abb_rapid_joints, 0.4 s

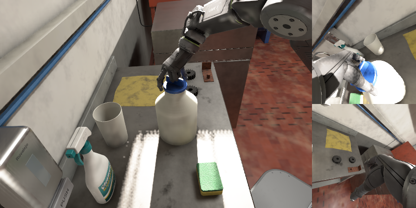R joints 152 7 -109 103 -67 70 -93, 406 69 333, 0 0 -100, 100 0 0, 81, tips 13 -10 103, 18 89 104, 3 90 105, -11 90 102, -24 88 86. L joints -17 142 10 109 97 -74 111, 471 406 231, 0 0 -100, -26 -97 0, 81, tips 13 9 104, 20 -85 106, 5 -89 105, -9 -35 49, -19 -34 45. Torso joints 728. Camera 55 791 622, 62 -45 -65, -65 -75 -11
T_ROB_R: MoveAbsJ [152.4,7.2,-109.3,102.6,-67.4,70.5,-92.8], vmax, fine, tool0;
T_ROB_R: g_MoveTo 80.6;
T_ROB_R: Set_thumb [12.5,-10.3,103.3];
T_ROB_R: Set_index [17.8,89.0,104.3];
T_ROB_R: Set_middle [3.3,89.6,105.3];
T_ROB_R: Set_ring [-10.6,89.9,102.2];
T_ROB_R: Set_little [-23.7,87.8,85.8];
T_ROB_L: MoveAbsJ [-17.2,142.1,10.1,109.2,97.1,-73.9,110.8], vmax, fine, tool0;
T_ROB_L: g_MoveTo 80.6;
T_ROB_L: Set_thumb [12.6,8.6,103.8];
T_ROB_L: Set_index [19.6,-85.2,105.6];
T_ROB_L: Set_middle [4.9,-88.9,105.2];
T_ROB_L: Set_ring [-8.8,-34.9,49.4];
T_ROB_L: Set_little [-18.5,-34.2,45.1];
Set_torso [728.0];

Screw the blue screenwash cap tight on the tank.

T_ROB_L: MoveAbsJ [-15.5,141.2,8.8,111.5,96.2,-73.9,111.6], vmax, fine, tool0;
T_ROB_L: Set_thumb [12.6,9.6,103.8];
T_ROB_L: Set_index [19.7,-89.0,103.9];
T_ROB_L: Set_middle [4.9,-89.6,105.1];
T_ROB_L: Set_ring [-8.7,-34.4,54.2];
T_ROB_L: Set_little [-17.4,-32.8,48.2];
